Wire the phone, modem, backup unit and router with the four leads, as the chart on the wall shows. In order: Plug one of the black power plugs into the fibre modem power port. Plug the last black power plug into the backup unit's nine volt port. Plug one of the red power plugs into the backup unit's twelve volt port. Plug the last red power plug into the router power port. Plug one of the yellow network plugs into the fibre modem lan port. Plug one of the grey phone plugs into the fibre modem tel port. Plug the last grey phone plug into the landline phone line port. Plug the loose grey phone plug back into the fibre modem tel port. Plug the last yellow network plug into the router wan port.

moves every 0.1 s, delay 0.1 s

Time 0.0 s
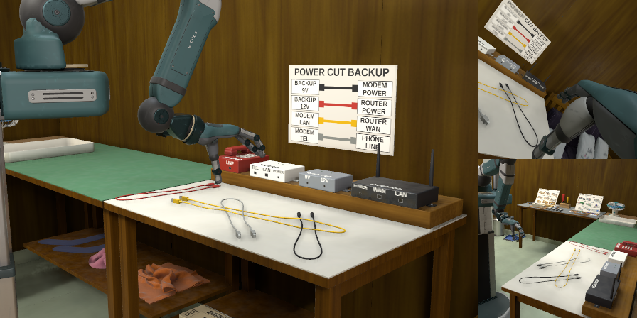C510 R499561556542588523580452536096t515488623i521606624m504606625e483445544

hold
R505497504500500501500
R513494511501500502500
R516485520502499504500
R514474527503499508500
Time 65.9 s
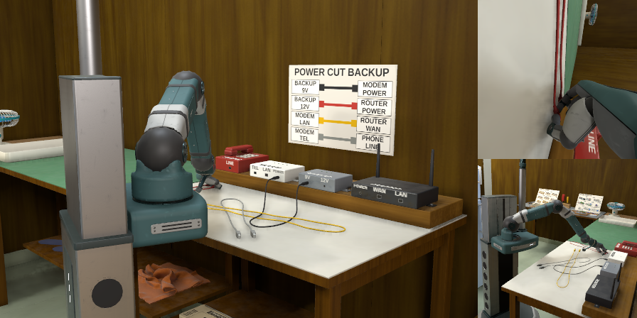C510 R479616742557564551438492578001t518535605i519557608m506545563e463520632

R501494500i501493496
R501489500t501504498i501495497m500500499
R500483500t500502499i500497498
R500475500m500500501
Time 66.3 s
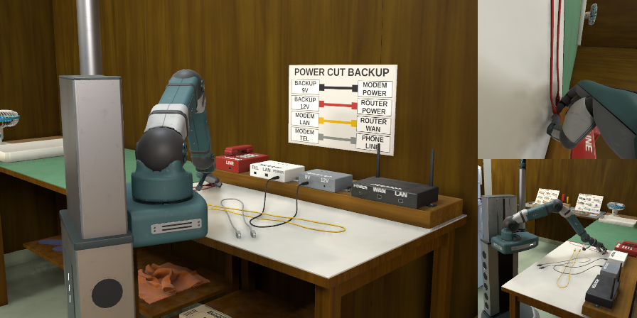C510 R479613742557564551439492578001t518535606i519556608m506545563e463517630

R500471500
R500475500m500500502
R500483500
R501491500
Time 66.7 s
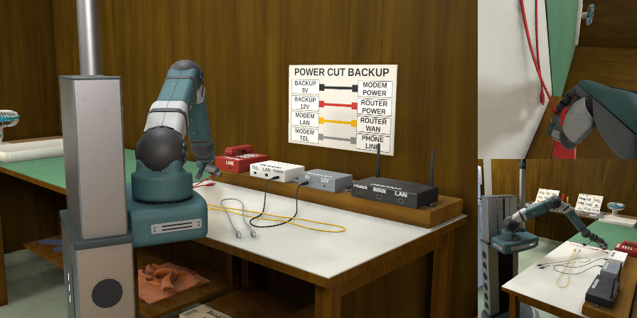C510 R479603742557564551438492578001t518535606i519556608m506545564e463511627

R501497500
hold
hold
hold
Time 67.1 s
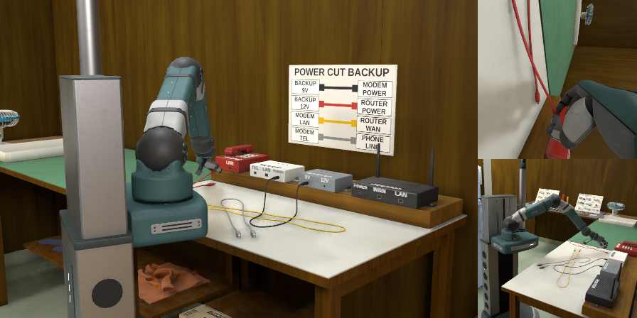C510 R479601742557564551439492578001t518535606i519556608m506545564e463510627

R506498489497500498500
R513497477494499496500
R520494466492499494500
R525493459490499493500t500503499i501496498
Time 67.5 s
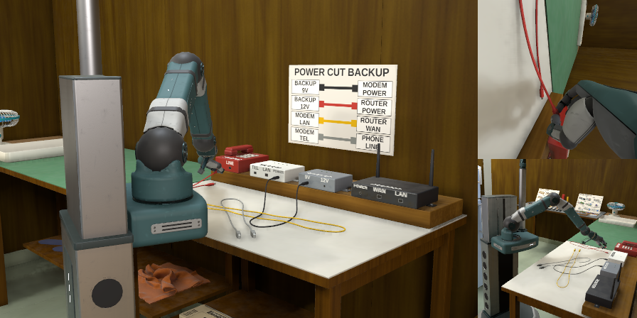C510 R484600734560564547438501578001t518535606i519556608m506545564e464504623

R530493453488499492500t500504499i501495498
R533493449486499492500t500505498m500500499
R535493448486499492500i501494497
R536493449486499493500t501506497
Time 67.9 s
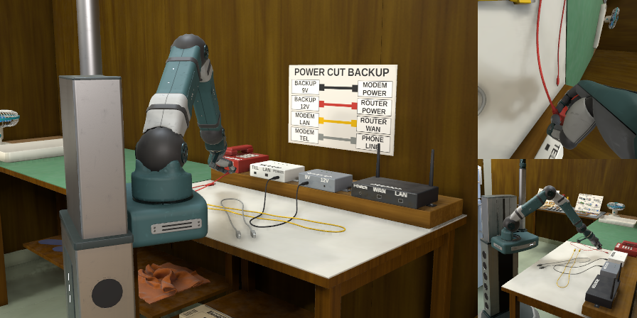C510 R496597714567565537437521575001t518535606i519556608m506545564e468493613

R539494449485500494500i501493496m500500499
R541494449485500495500t501507497
R542495451486501496500
R543496453487501497500
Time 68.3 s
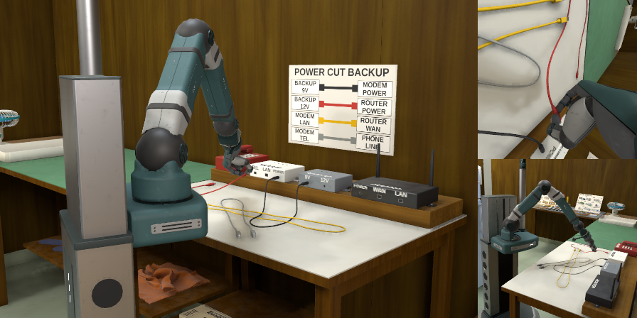C510 R511595693572565525439540569000t518535606i519556608m506545563e473485603

R546497454487502498500
R548497454487502498500
R550498456486502499500
R550499460487502500500
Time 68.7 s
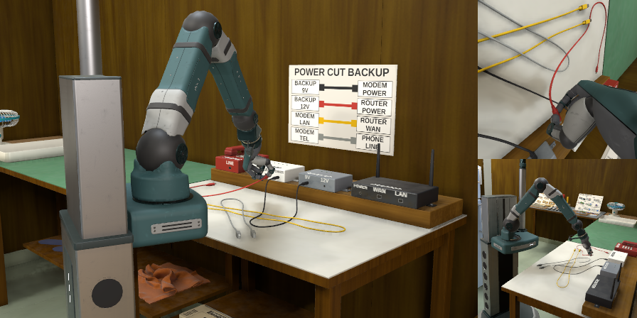C510 R529594675574566511442554561000t518535606i519556608m506545563e478482596

R547501471488501501500
R542502483489500501500
R532503496492499501500
R522504505495498501500
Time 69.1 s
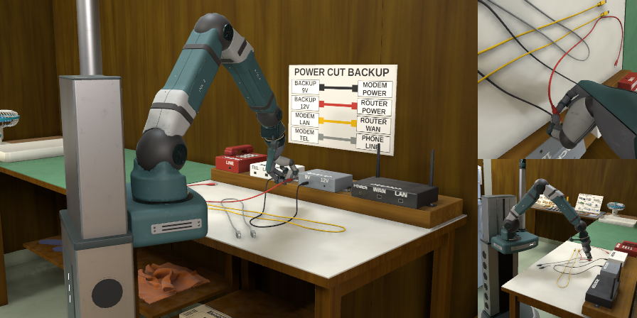C510 R545595667573568502441561553000t518535606i519556608m506545563e486485597

R511503505t500505498i501495497
Rt500503499i501496498
Rm500500501
hold
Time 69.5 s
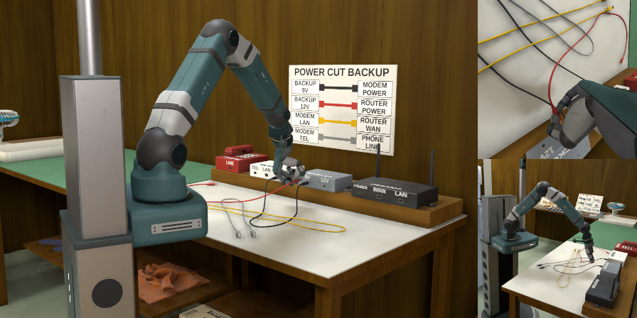C510 R548596668573569501440562551001t518535606i519556608m506545563e488488598

Rm500500502
hold
hold
R505502500500501500500
R511504500
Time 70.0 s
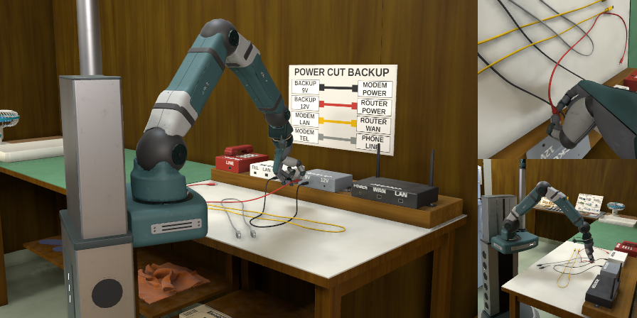C510 R549596668573569501441562551001t518535606i519556608m506545565e488488598

R516506499499502500500
R519508499499502500500
R522509499499503500500
R524510499499503500500
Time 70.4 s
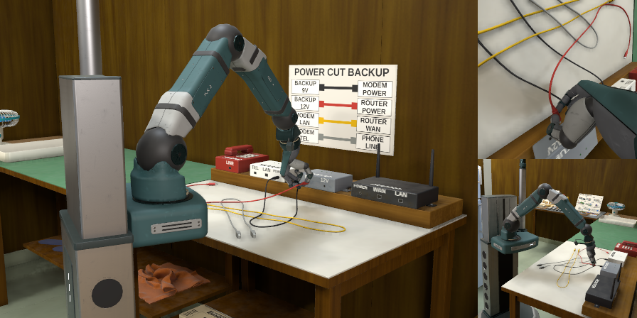C510 R556599668572569498442563552001t518535606i519556608m506545565e493492600

R522508500500503500500
R518506500500502500500
R512504502
R509502503
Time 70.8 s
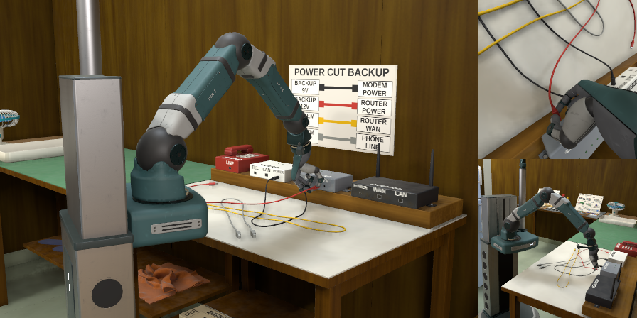C510 R564602668572569495443563553001t518535606i519556608m506545565e497496602

Rt500504498
R503500500t500505498i501495497m500500499
Ri501494497
Rt500506498m500500498
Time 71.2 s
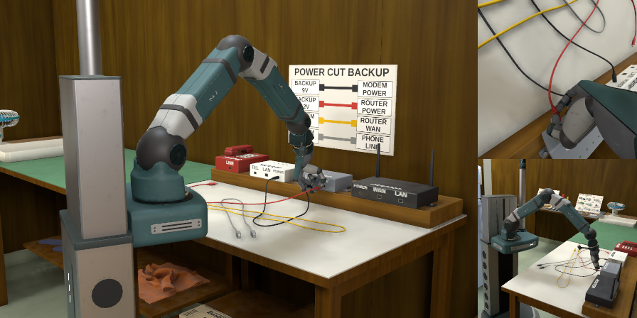C510 R565602669572569495444563553001t518535606i519556608m506545564e497497603

hold
R500500500500501500500
Rt500503499i500496498
Rm500500501
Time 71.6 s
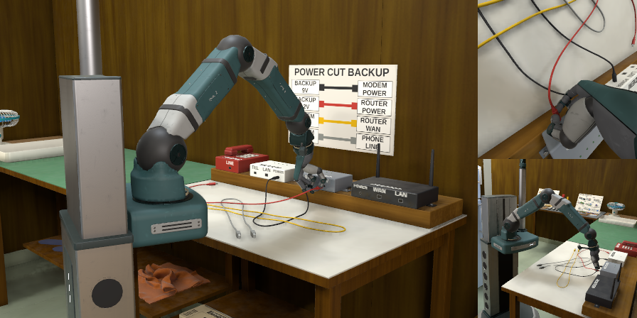C510 R565602669572569495444563554000t518535606i519556608m506545563e497497603

hold
Rm500500502
R501500500
R502500501
R503500501
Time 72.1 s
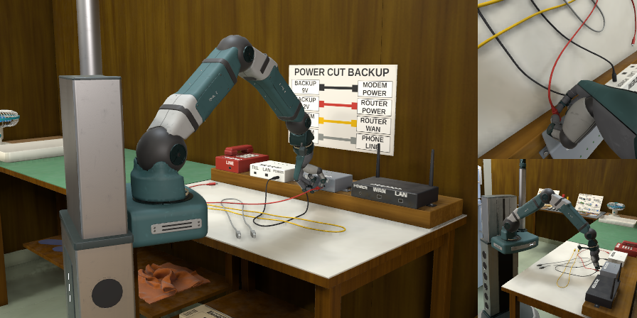C510 R565602669572569495444563554001t518535606i518556608m506545565e498497603

R503500502
R503500502
R502500502
R502500502
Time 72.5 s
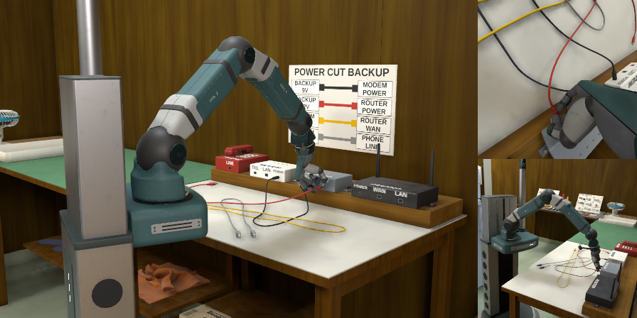C510 R566602670572569495444563554001t518535606i518556608m506545565e498498603

Rt500504498
Ri501495497
Rt500505498i501494497m500500499
Rt500506497
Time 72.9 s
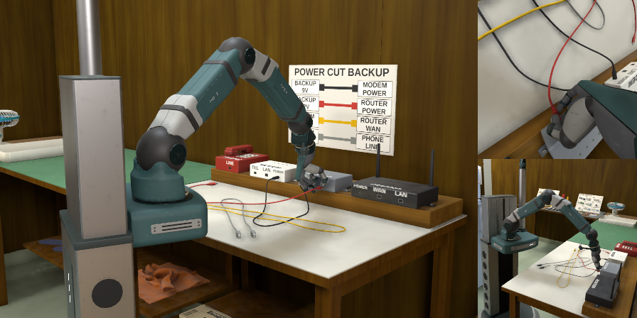C510 R566602670572569495444563554000t518535606i519556608m506545565e498498604

Rt500507497i501493496m500500498
Ri501492496
R502500501t500511495i502489494
R502499502t501516491i503485490
R503499502
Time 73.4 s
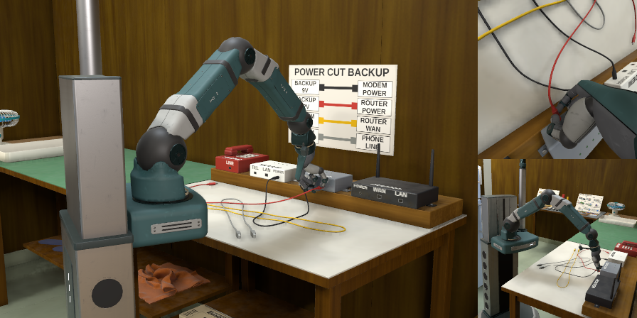C510 R566602670572569495444563554000t518535606i518556608m506545563e498499604

R503499503i503484490
R504499504t501516491
R504499505
R505498505
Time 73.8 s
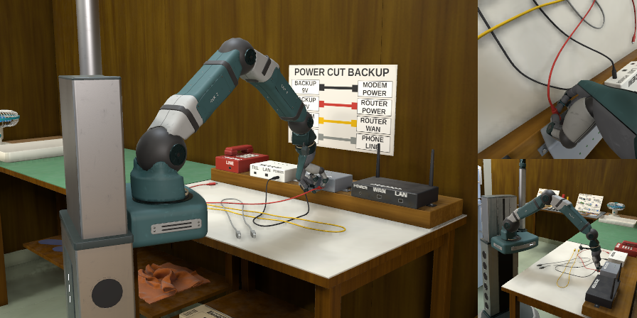C510 R567602671572569495444563554000t519535606i520556608m506545563e499499604

R506498506
R507498506
R507498507
R507498506
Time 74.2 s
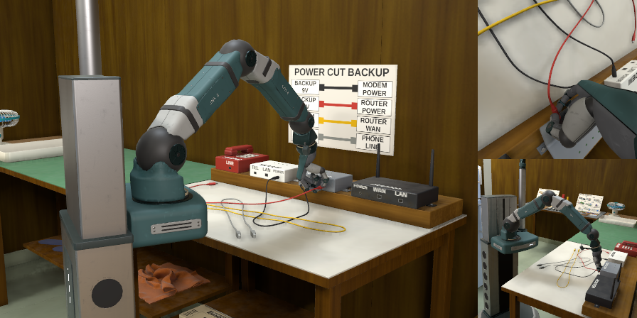C510 R568602671572569495444563554000t520536606i520556609m506545563e499501605

R504498504
hold
hold
R502499502
R501500500t499511494i501488492
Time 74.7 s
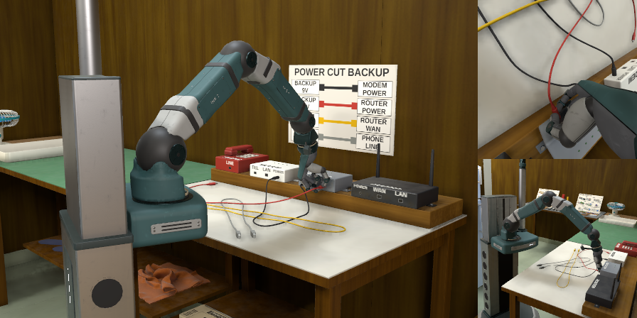C510 R568602672572569494444563554000t520536606i520556608m506545563e499501605

R500500499t499504498i500495498
Rt500499500i499501500
R501500500t500497500i499503500
Rt501495500i500505500
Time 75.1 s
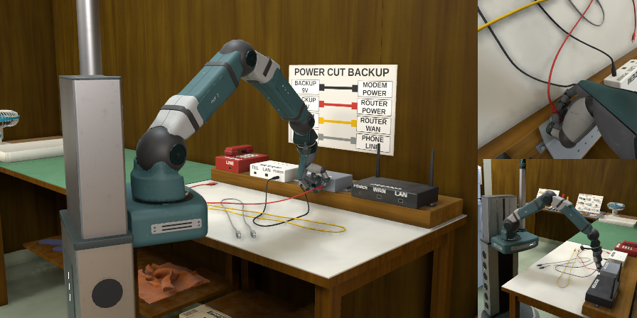C510 R568602672572569495444563554001t520535606i519557609m506545563e499500604

Rt499491500i499510499m500499505
Rt498494501i498508499m500499508
Rt498498500i498504499
R499499500t498500500i499499500m500500509
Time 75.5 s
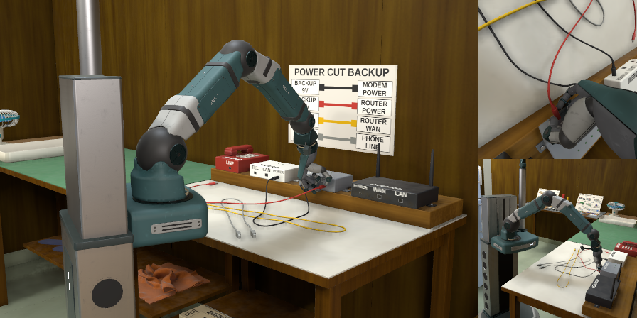C510 R568602672572569495444563554013t519527606i518566608m506543568e499500604

R492491501500499500500t499504498i500495498m500500504
R483482500500497500500t500510496i501490496m500500499
R474471496500496500500t501515494i502486493
R467466493t501512496i502490496m500500497
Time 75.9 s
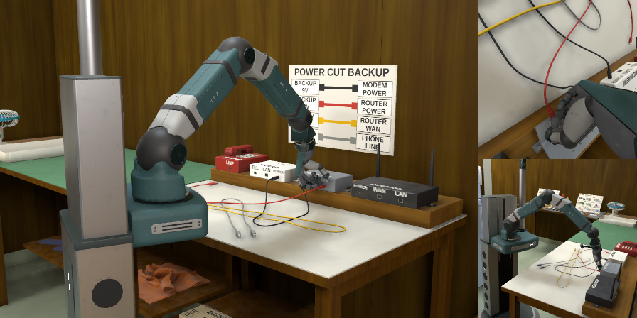C510 R564597672573569497443563552002t518534604i519559605m506543572e495494602

R458469499502500501500t500493504i499508504m500500502
R450476509505503503500i498511506
R447485521507506504500
R446492529508508505500m500500502
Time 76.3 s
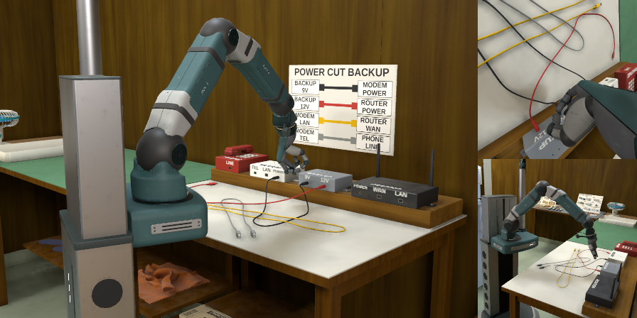C510 R546585673571570499442559556006t518532606i518563607m506543573e483485597

R447498533508508506500t500499500
R448500535508508507500
R449501537509509507500
R450502540509509508500
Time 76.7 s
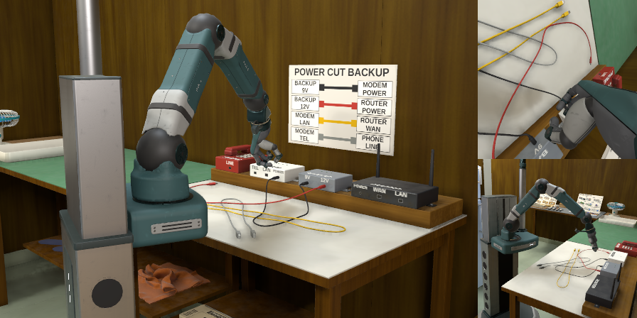C510 R525584686565576500445547569009t518530607i518564608m506543574e476485600

R452503542509509508500
R454505543508509509500
R455506545508509509500
R457507548508509509500
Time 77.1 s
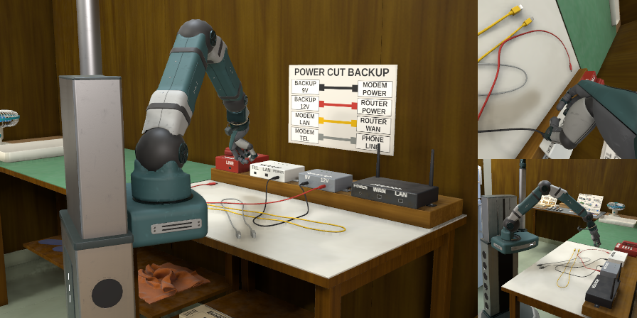C510 R506586703555583501450532581009t518530606i518564608m506543574e471490609

R461508550508509510500
R463509550507510510500
R465510551507510510500
R467511552507510510500
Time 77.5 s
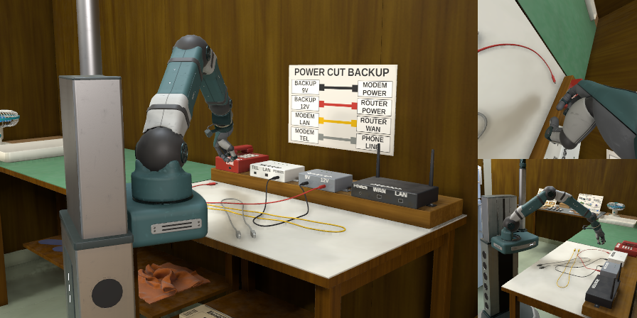C510 R490590724543590502459518589009t518530606i518564608m506543574e467501620

R468512553507510510500
R469514551507510511500
R475517543506511511500
R481519532506510510500
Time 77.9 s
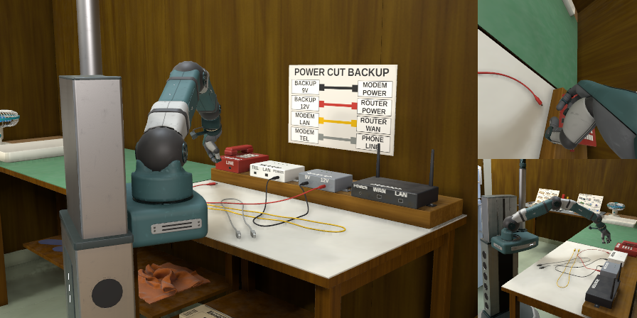C510 R477595744530595504471505596009t518530606i518564608m506543574e464521632

R490519519505509508500
R496517508504507506500
R499511502503504503500
R500505500
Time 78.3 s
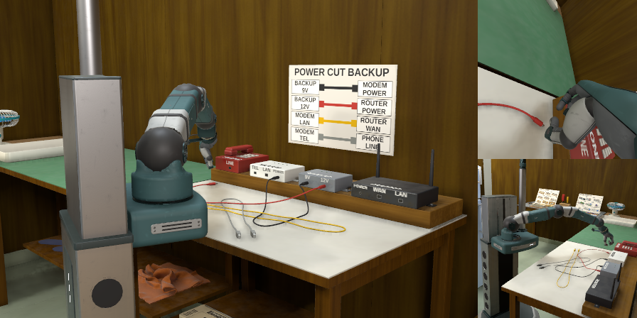C510 R473602751520598506483497598009t518530606i518564608m506543574e463529635

hold
hold
R501506499501501500500
R502513499502501501500
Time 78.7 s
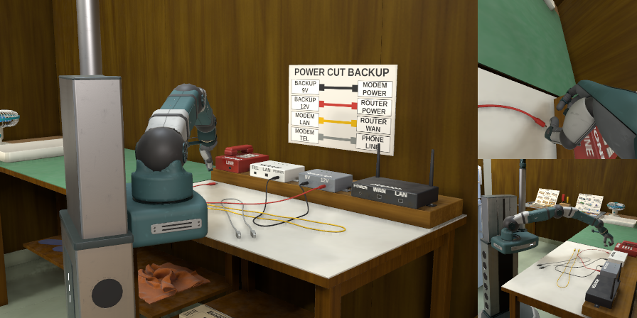C510 R473603751520598507483496598009t518530606i518564608m506543574e463529635

R503520500503501501500
R504523500503501500500
R503523500
R502521500
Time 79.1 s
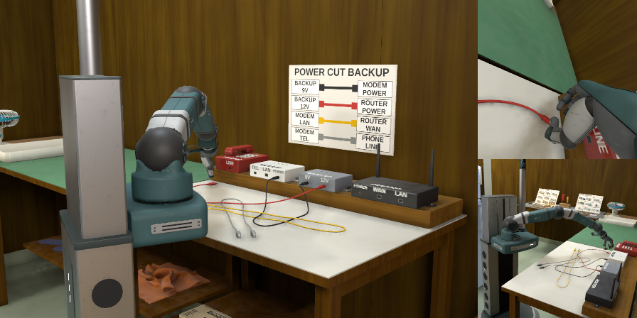C510 R474611752520597511485492599009t518530606i518564608m506543574e464532635

R501516500
R500510500t500505500i501495500
R500505499
Ri500495500
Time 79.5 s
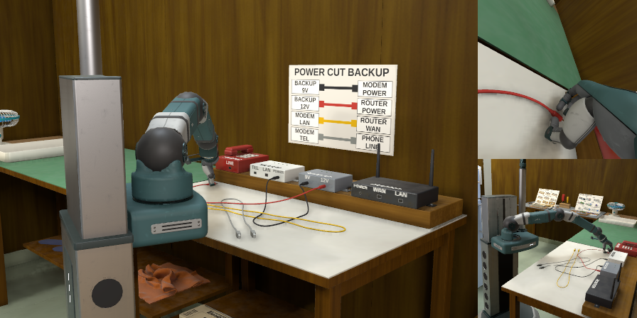C510 R474617752520597511485492599005t518532606i518562608m506543574e464535636

Ri500495500
Rt500501500i500495500
Rt500497500i500499499
Rt500499499i500499498m500500498
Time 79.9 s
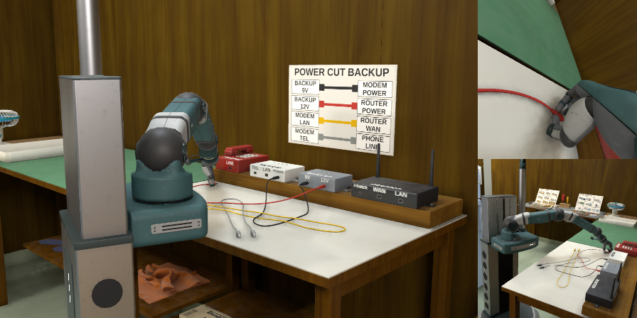C510 R474617751520597511485492599001t518534607i518557609m506543574e464535636

Rm500500497
Rt500502499i500498499m500500497
Ri500498500m500500497
Rm500500497
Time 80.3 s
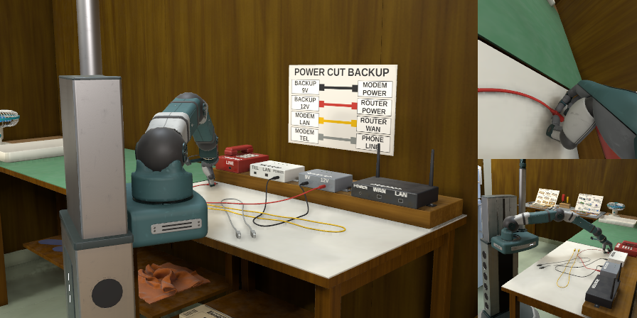C510 R474618751520597511485492599001t517534606i519557607m507543571e464535636

hold
hold
R500496500t500502500i500497499
R501492499500502501500m500501499
